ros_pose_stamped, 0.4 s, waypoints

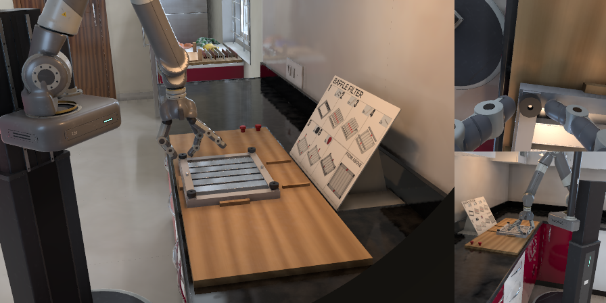R 287 272 69, 3 2 -100, 70 71 3, 31, tips 0 -28 176, 30 125 157, 0 26 178, -30 124 157. Base. Camera 1110 -828 586, -48 80 -36, 86 50 -3
pose: {position: {x: 0.2868, y: 0.2720, z: 0.0693}, orientation: {x: 0.378, y: 0.926, z: 0.016, w: 0.007}}
gripper: {position: 0.0312}
thumb: {thumb_x: 0.0000, thumb_y: -0.0283, thumb_z: 0.1760}
index: {index_x: 0.0303, index_y: 0.1245, index_z: 0.1572}
middle: {middle_x: 0.0000, middle_y: 0.0261, middle_z: 0.1778}
ring: {ring_x: -0.0303, ring_y: 0.1245, ring_z: 0.1570}
base: {forward: 0.0000, left: 0.0000, turn_left: 0.000}

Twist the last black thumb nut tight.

pose: {position: {x: 0.2875, y: 0.2723, z: 0.0666}, orientation: {x: 0.042, y: 0.999, z: 0.017, w: 0.003}}
gripper: {position: 0.0258}
thumb: {thumb_x: 0.0000, thumb_y: -0.0233, thumb_z: 0.1760}
index: {index_x: 0.0303, index_y: 0.1241, index_z: 0.1580}
middle: {middle_x: 0.0000, middle_y: 0.0222, middle_z: 0.1778}
ring: {ring_x: -0.0303, ring_y: 0.1239, ring_z: 0.1577}
